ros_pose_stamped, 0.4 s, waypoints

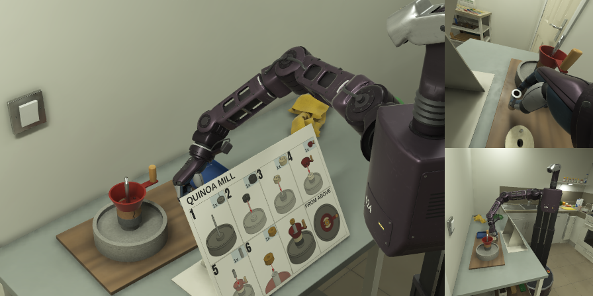R 385 -426 96, -11 44 -89, 97 25 0, 6, tips 13 27 104, 12 55 105, 6 38 53, -8 36 47, -18 35 43. Base. Camera 577 884 1175, -16 -81 -57, -98 19 1
pose: {position: {x: 0.3851, y: -0.4263, z: 0.0958}, orientation: {x: -0.596, y: -0.769, z: -0.143, w: 0.183}}
gripper: {position: 0.0063}
thumb: {thumb_x: 0.0129, thumb_y: 0.0274, thumb_z: 0.1040}
index: {index_x: 0.0125, index_y: 0.0551, index_z: 0.1052}
middle: {middle_x: 0.0056, middle_y: 0.0375, middle_z: 0.0531}
ring: {ring_x: -0.0080, ring_y: 0.0359, ring_z: 0.0470}
little: {little_x: -0.0185, little_y: 0.0351, little_z: 0.0427}
base: {forward: 0.0000, left: 0.0000, turn_left: 0.000}

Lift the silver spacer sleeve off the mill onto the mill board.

pose: {position: {x: 0.3831, y: -0.4257, z: 0.0637}, orientation: {x: -0.571, y: -0.788, z: -0.135, w: 0.186}}
gripper: {position: 0.0000}
thumb: {thumb_x: 0.0137, thumb_y: 0.0357, thumb_z: 0.1015}
index: {index_x: 0.0135, index_y: 0.0468, index_z: 0.1031}
middle: {middle_x: 0.0056, middle_y: 0.0373, middle_z: 0.0536}
ring: {ring_x: -0.0081, ring_y: 0.0360, ring_z: 0.0468}
little: {little_x: -0.0183, little_y: 0.0350, little_z: 0.0427}
base: {forward: 0.0000, left: -0.0002, turn_left: 0.000}
